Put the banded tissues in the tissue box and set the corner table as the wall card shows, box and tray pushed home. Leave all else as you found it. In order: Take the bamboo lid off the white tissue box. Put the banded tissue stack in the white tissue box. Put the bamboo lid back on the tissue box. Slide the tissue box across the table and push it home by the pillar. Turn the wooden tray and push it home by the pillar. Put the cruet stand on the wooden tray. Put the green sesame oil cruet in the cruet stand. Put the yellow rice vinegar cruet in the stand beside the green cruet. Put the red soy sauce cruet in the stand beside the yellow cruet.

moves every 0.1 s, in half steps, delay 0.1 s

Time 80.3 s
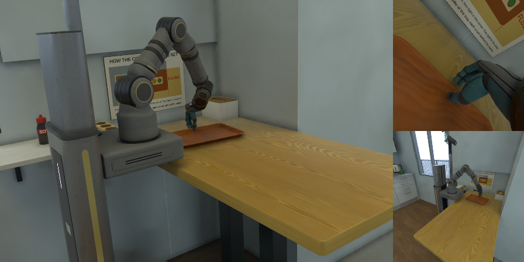C515 R492611673497600506454493589027t513519605i518559605m504559605e482505606

R501502499
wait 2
Rt500505500i500496500m500495500
hold
Rt500505500i500495500m500494500
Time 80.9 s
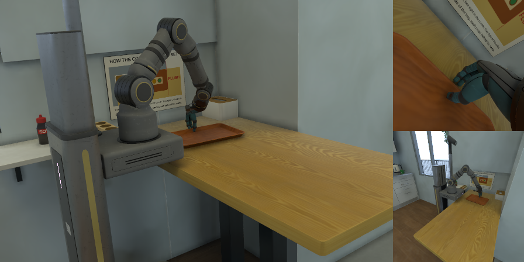C515 R492612673497600506454493589023t513521605i518557605m504557606e483505606

Rt500504500i500495500m500494500
Rt500504500i500495500m500494500
Rt500504500i500495500m500494500
Rt500505500i500495500m500494500
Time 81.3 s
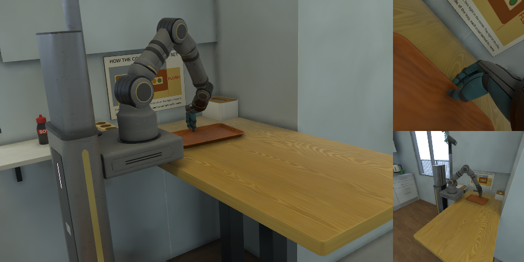C515 R492612673497600506454493589012t513527605i518551605m504550606e483505606

Rt500505500i500495500m500499499
Rt499500500i500495500
Rt500502499i500499500m500497499
Rt501516494i499490496m500492497
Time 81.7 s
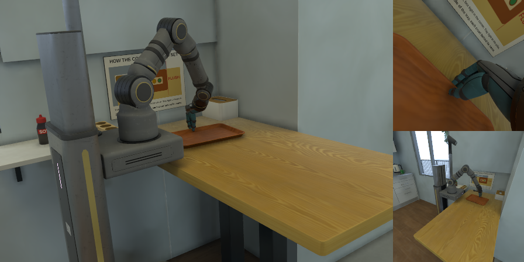C515 R492612673497600506454493589007t513528605i518548606m503549605e483505606

Rt504530485i498482490m501488495
Rt506538477i498476486m501486492
Rt505536478
R504500499501502501500t505535479m500486492
R510500499501508501500
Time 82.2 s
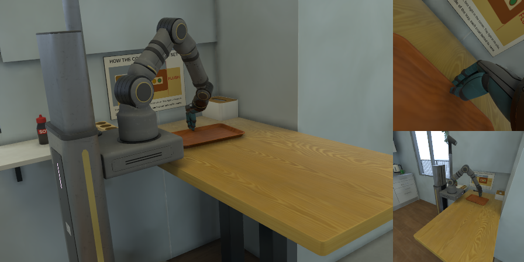C515 R492612673497600506455493589001t513532604i518546605m503546605e483505606

R520500498501516501500
R530500497500524500500
R537500495500530500500
R544500494500536500500
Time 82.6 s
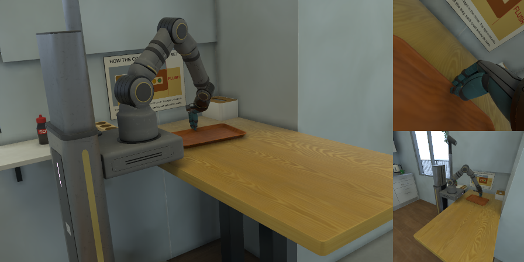C515 R495612673498600507463493593001t513532603i518546605m506547605e483505606

R550500494500538500500
R554500496500540500500m498484491
R555500494500540500500
R557500496500542500500
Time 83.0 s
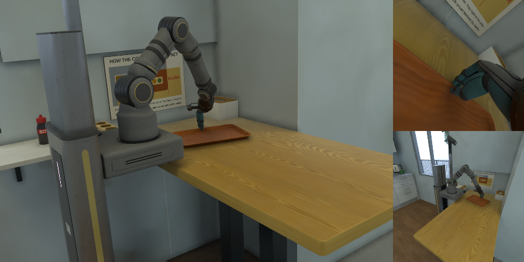C515 R503612672499600507485493599001t512532603i518545605m506547606e484505604

R558500494500542500500
R560500496500540500500t508533480i498478487m499483490
R562500496500540500500
R565500496500540500500
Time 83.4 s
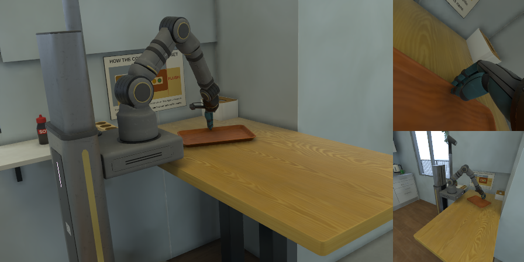C515 R513611671501600507509493599001t510532603i518545604m504548606e485505603

R568500496500540500500
R571500496501540499500t510534480i498480488m502483490
R574502499501542499500
R576502499501542499500
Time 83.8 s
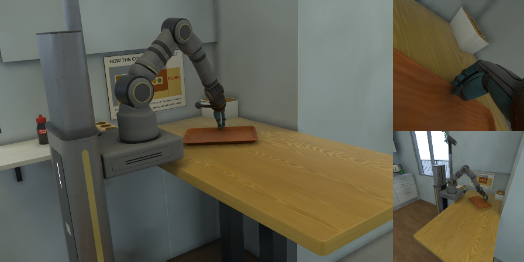C515 R525611671502600506532493595001t510532603i518544604m503548606e487506603

R578502501500542500500
R582500499500540500500
R586500501500540500500m500482489
R590502502500540500500
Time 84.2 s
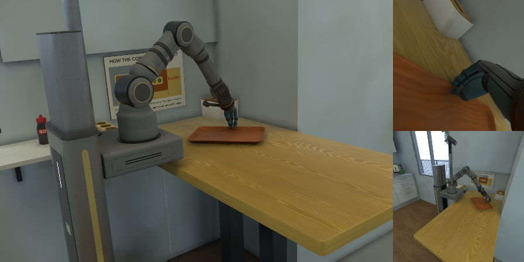C515 R537611671504600506553493584001t510532603i518544604m504548606e488509605

R598502504501542499500t511534480
R600502507501542499500
R604502508501540499500
R609502513500538500500
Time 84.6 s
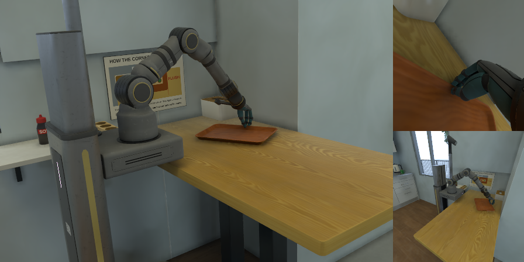C515 R553611671505600505572493569001t510532603i518544604m504548606e493514606

R603502515500532500500
R587502522501522499500
R564502524t512534480m500482489
R546502522501504499500
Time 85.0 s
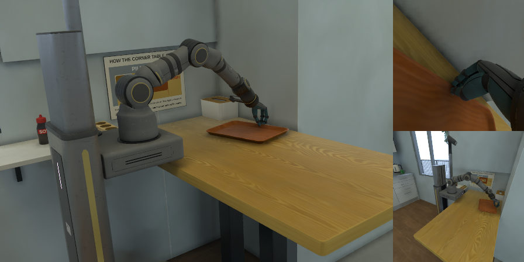C515 R569611674505600504583494556001t511532603i518544604m504547606e500525606

R528502515
R514502509
hold
hold
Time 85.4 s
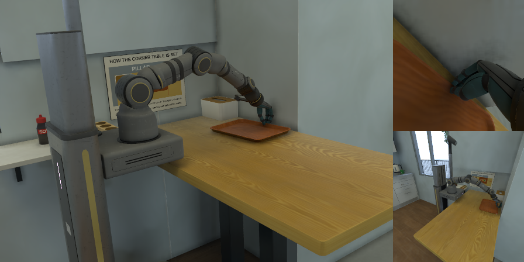C515 R574611677505600504583494555001t513532604i518545604m504546605e503533606

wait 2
R501500501t505519492i499489495m500491495
Rt500499500i500499500m500499500
Ri500501500m500501500
R500496500t500499500i500501500m500501500
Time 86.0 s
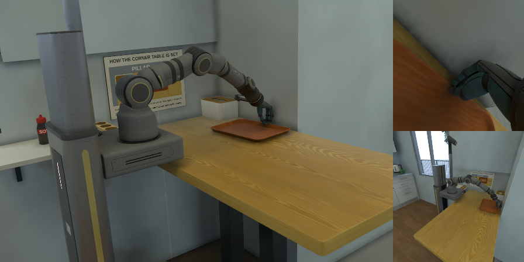C515 R574611677505600504583493555004t513530604i518546605m504548606e503533606

R500484500t501499499i500502499m500502499
R500470500501498499500t501498500i500502500m500502500
R500464497507494493500t501494500i500507500m500507499
R499466496513488488500t500495501m500506500
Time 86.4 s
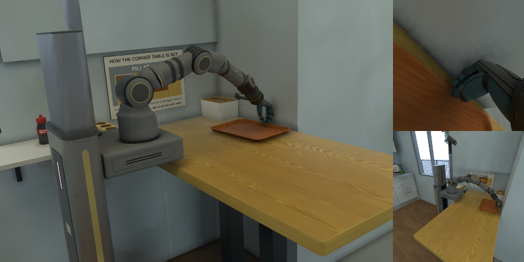C515 R574608677506600504583493555008t513528604i518549605m504550606e503532606

R494478494520482481500m499504500
R490486496523476478500
R489492494527472477500
R490492493527472477500
